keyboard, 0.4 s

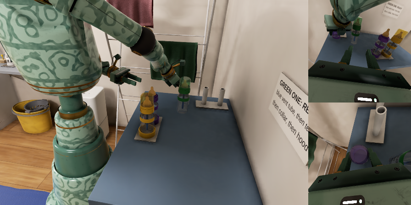R 166 438 944, 66 74 13, 19 0 -98, 49. L -82 380 905, 88 17 -44, -44 0 -90, 40. Base. Camera 502, 1 48 88, 100 -2 0

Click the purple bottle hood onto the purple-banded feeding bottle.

R> a19 r87 s24 e1 x3
